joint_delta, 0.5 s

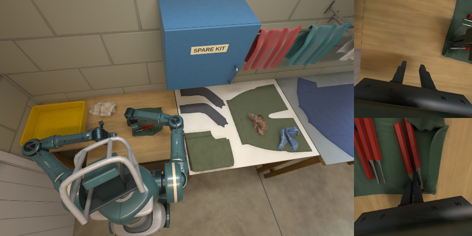R joints 88 8 -96 79 -91 83 -30, 473 27 17, 0 1 -100, -98 -20 -1, 4. L joints 95 52 -92 135 79 -88 84, 364 167 93, 26 1 -97, 1 -100 -1, 34. Torso joints 322. Base. Camera -56 -201 1080, 49 -6 -87, -9 -100 2

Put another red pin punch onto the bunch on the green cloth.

R537503507503533519497496 L500500500500501500500500
